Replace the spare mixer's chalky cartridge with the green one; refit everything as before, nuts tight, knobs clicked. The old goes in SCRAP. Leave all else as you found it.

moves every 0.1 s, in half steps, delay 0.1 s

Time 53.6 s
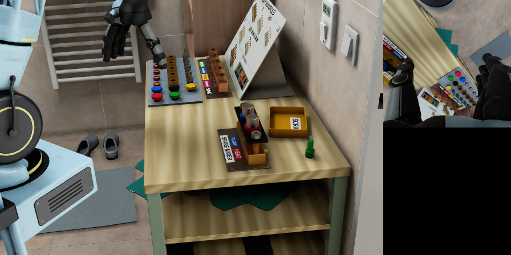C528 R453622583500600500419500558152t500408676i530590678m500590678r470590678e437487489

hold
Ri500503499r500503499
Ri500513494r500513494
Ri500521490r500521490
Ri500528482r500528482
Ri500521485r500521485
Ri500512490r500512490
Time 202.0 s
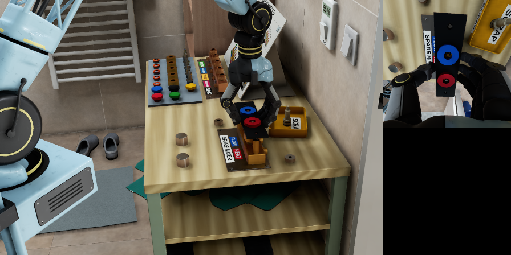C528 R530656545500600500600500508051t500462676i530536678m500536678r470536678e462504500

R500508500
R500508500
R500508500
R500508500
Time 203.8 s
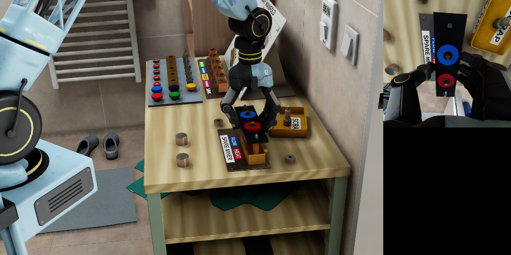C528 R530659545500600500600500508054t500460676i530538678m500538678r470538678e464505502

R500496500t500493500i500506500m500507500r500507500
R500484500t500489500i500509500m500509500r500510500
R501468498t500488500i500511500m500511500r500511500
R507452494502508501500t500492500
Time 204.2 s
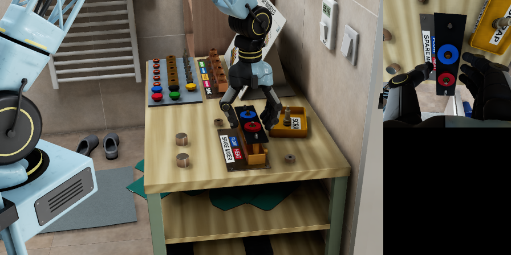C528 R530657545500600500600500508068t500453676i530544678m500544678r470545678e463505501

R516444487502522501500
R530456475500542500500
R539472468500556500500
R536490469499552502500
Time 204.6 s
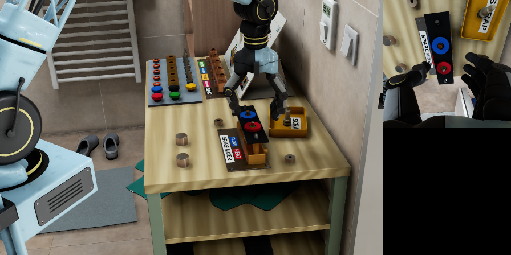C528 R535648542500600501599500486080t500448676i530551678m500551678r470550678e460501498

R528498475499538502500
R515500485500524500500
R507500492500514500500
R503498497498506499500
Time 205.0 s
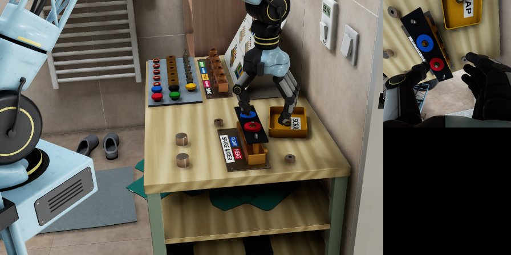C528 R540647537500600501592501462080t500448676i530551678m500551678r470550678e461502499

R503500499
hold
hold
hold
hold
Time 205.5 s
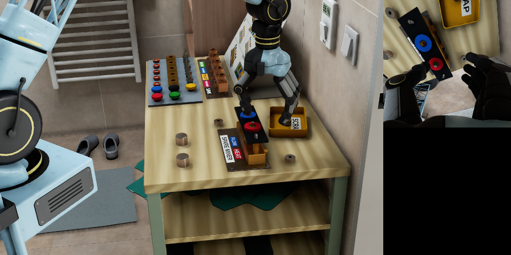C528 R540647537500600500592500460080t500448676i530551678m500551678r470550678e461502499

Rt500497501i500504500m500502501r500505501
Rt500487503i500517500m500512502r500517501
Rt500477503i500548495m500526502r500548495
Rt500467500i500561485m500532500r500561485
Rt500471498i500554480m500529498r500555479
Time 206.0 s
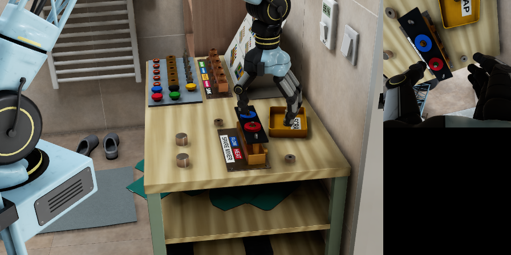C528 R540647537500600500592500461111t500433679i530580679m500568681r470580679e460502499

Rt500480497r500528484
Rt500489497i500514490r500513490
Rt500496498i500506495r500505495
Rt500498499r500505496
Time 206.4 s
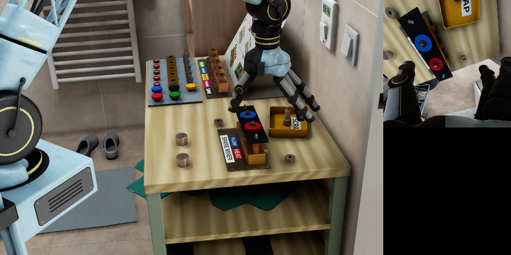C528 R540647537500600500592500461152t500409677i530622659m500591678r470620662e460502499

R507500492500512500500t500502500i500502498m500496500r500504496
R523500481500534500500t500506500m500493500
R542510465500560500500t500510500m500490500
R557528450500582500500t500511499m500490499
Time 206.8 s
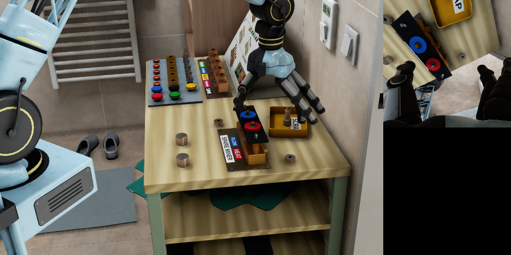C528 R543647535500600500584500446150t500412676i530624657m500585679r470624658e461502500

R558552448500584500500t500510499m500490499
R547574459500566500500t500508499m500490499
R530578475501542498500t500507500m500489500
R513560490501518498500t500506500m500489500
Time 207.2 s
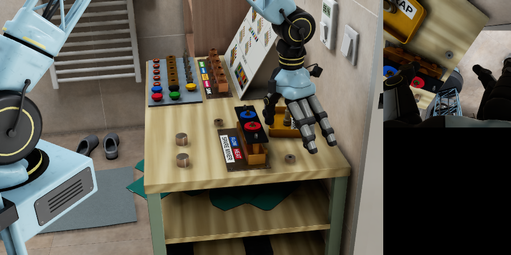C528 R553659525499600500546500411125t500424676i530624657m500572678r470624657e468511505

R501536498t500507500m500489500
R498520499t500507500m500488500
R500510500t500508500m500488500
R500504500t500508500m500488500
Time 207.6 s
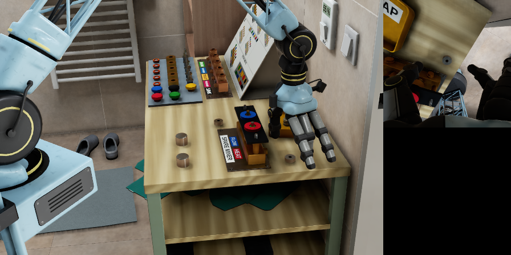C528 R554666525500600500542500409105t500431676i530624657m500559678r470624657e473516507

Rt500509500m500488500
Rt500509500m500488500
Rt500509500m500488500
Rt500509500m500488500
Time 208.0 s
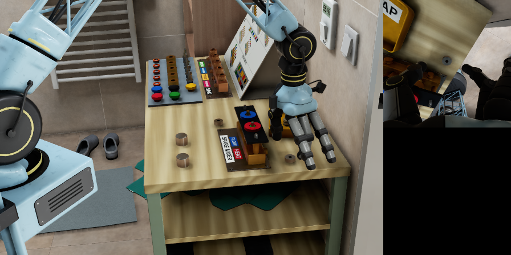C528 R554667525500600500542500409082t500440676i530624657m500545678r470624657e473516507

Rt500509500m500488500
Rt500509500m500490500
Rt500510500m500495500
Rt500511500m500497500
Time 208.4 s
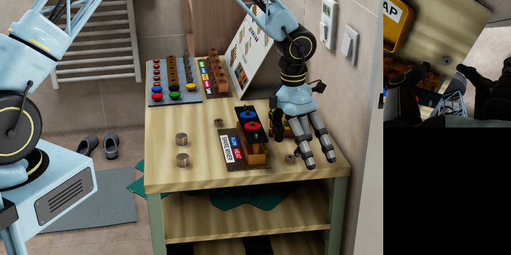C528 R554667525500600500542500409059t500449676i530624657m500532678r470624657e473516507

Rt500512500
Rt500512500
R500502500t500512500m500498500
R500514500t500502499i500500501m500496499
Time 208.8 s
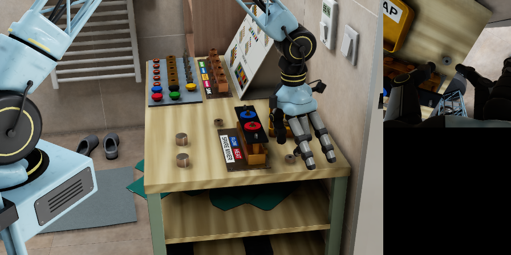C528 R554667525500600500542500409045t500462676i530624657m500530678r470624657e473516507

R500528500t500505498i500496504m500488497r500496504
R499536502t500503500i500500501m500499501r500501500
R499534502t500502500m500500501r500501500
R500524500t500508499i500499500m500494499r500499501
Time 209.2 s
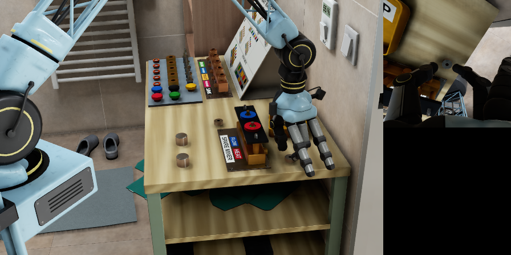C528 R554672525500600500542500409034t500467675i530622659m500524677r470624658e475519508

R501516498t500501500i500502498m500503500r500500499
Rt500502500
R500502500
Rm500503501
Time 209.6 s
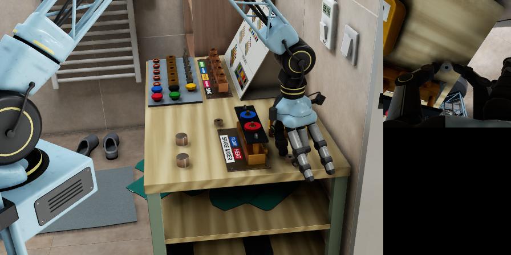C528 R554675525500600500542500409033t500470675i530624657m500526677r470621660e477521509

Rt500500501m500502501r500503497
Rm500502501r500503497
Rr500503497
Rm500502501r500503497
Rm500503501r500503497
Rt500502500m500500501r500507494
R499502502t500505500m500495500r500508493
R499500502t500509500m500492500
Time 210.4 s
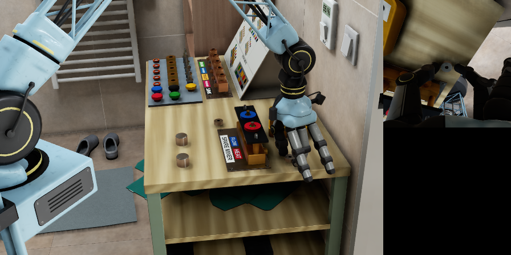C528 R554675525500600500542500409034t500470676i530625657m500527678r470617664e477521509

Rt500505500m500495500
Rt500505500m500495500
Rt500502499m500496499
R498500499t500506497i500495504m500490496r500501499
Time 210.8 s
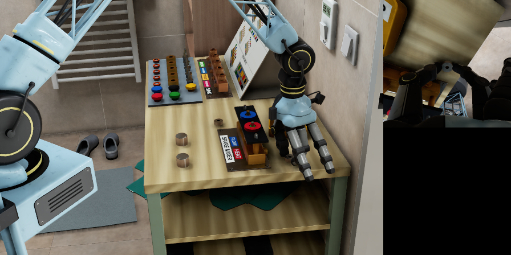C528 R554675525500600500542500409024t500476676i530625657m500522678r470621660e477521509

R498498499t500510496i500493506m500483494r500497503
R499492502500498500500t500511496i500493506m500482493r500493506
R494474510500486500500i500492506r500492506
R486452524500472500500i500492506r500492506
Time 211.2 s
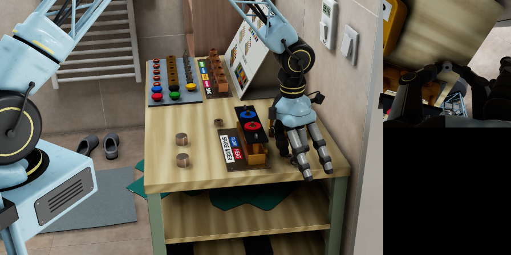C528 R554674525500600500543500410021t500477675i530619662m500521678r470618663e476520509

R472422538500448500500i500492506r500493505
R462400545500426500500i500492505r500493504
R454390539500408500500i500492505r500496503
R449398525500398500500i500492505r500496502
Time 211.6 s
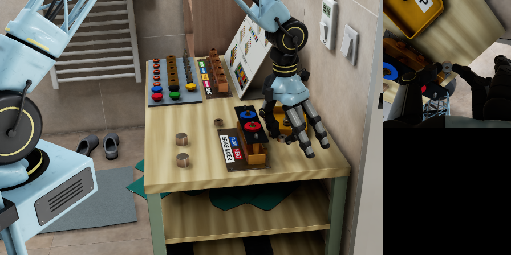C528 R549660532500600501571500430021t500477675i530610668m500521678r470609670e469511505

R449426503500396500500i500492505r500495503
R453454483499398502500i500492504r500499500
R457488463499404502500
R463514453499414502500
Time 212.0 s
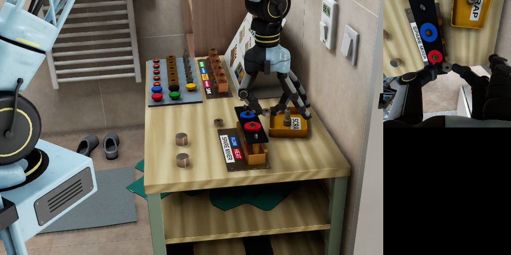C528 R539644534501600501600499496021t500477675i530601674m500521678r470599676e461499493

R472528456499438502500i500496502r500508495
R484530470499462502500
R490522483500480500500
R494514489500490500500
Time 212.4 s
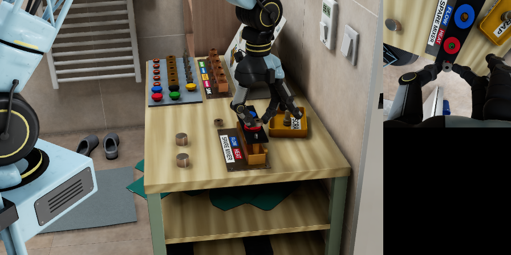C528 R533648526500600500591500542021t500477675i530596676m500521678r470602674e462496485

R498506495500496500500
hold
hold
R498500499500500500500
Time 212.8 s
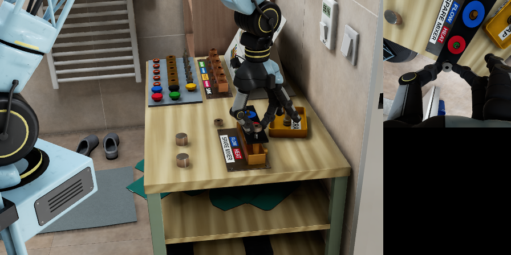C528 R532650524500600500589500547021t500477675i530594677m500521678r470604673e463496484

hold
R500500500
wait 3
R500502500
R500508500
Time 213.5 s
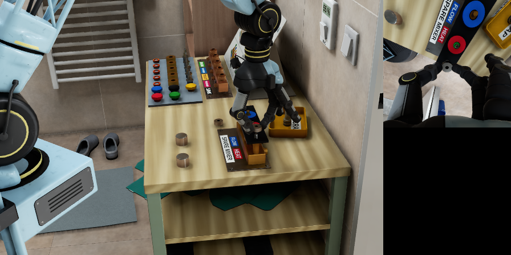C528 R532650524500600500589500547021t500477675i530594677m500520678r470604673e463496484

R499514502
R498516499
R498514499
R500510500
